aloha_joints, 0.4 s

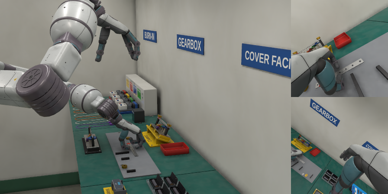R joints 112 60 -48 117 -104 104 -131, 630 -289 538, 0 0 -100, 100 0 0, 119, tips 21 -14 152, 30 130 154, 6 130 155. L joints 92 37 -90 96 37 -59 70, 791 71 8, 0 -5 -100, -100 8 0, 12, tips 24 -36 133, 26 -81 136, 9 -55 93. Torso joints 473. Base. Camera 266 -1655 691, 32 92 -22, 94 -34 -2
[1.604, 0.645, -1.576, 1.669, 0.645, -1.025, 1.225, 0.10, 0.024, -0.036, 0.133, 0.026, -0.081, 0.136, 0.009, -0.055, 0.093, 1.947, 1.039, -0.833, 2.044, -1.812, 1.824, -2.291, 1.00, 0.021, -0.014, 0.152, 0.030, 0.130, 0.154, 0.006, 0.130, 0.155, 0.473, 0.000, 0.000, 0.000]

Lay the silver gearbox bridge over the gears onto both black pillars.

[1.601, 0.644, -1.577, 1.666, 0.639, -1.023, 1.228, 0.09, 0.024, -0.037, 0.133, 0.026, -0.079, 0.135, 0.009, -0.055, 0.092, 1.947, 1.039, -0.833, 2.044, -1.812, 1.824, -2.291, 1.00, 0.021, -0.014, 0.152, 0.030, 0.130, 0.154, 0.006, 0.130, 0.155, 0.473, 0.000, 0.000, 0.000]
